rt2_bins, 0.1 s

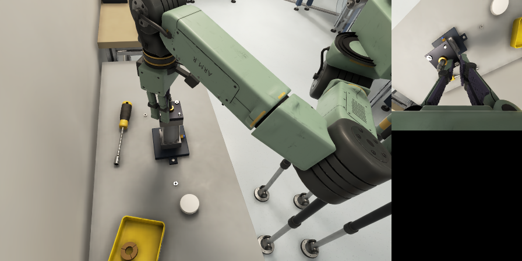R 665 132 166, 0 -1 -100, 26 97 0, 13. Base. Camera 575 513 584, 1 -63 -78, -99 -11 8

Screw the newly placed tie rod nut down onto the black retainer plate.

0 128 128 128 128 128 171 222 128 128 128
